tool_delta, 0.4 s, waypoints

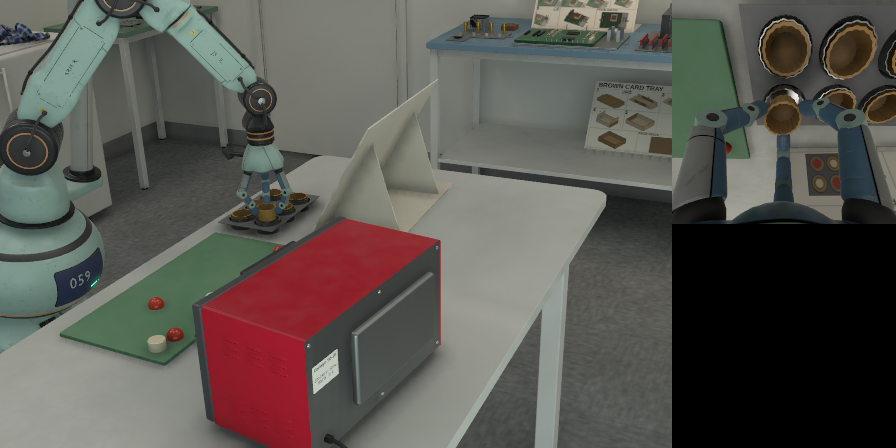R -189 711 1770, 0 100 0, 84 0 55, 41, tips 0 -29 146, 25 13 146, -25 14 146. Base. Camera 1520, -2 40 92, 100 5 0

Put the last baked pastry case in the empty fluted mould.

R500500518500500500501t500499500i502500500m499501500 B500500500
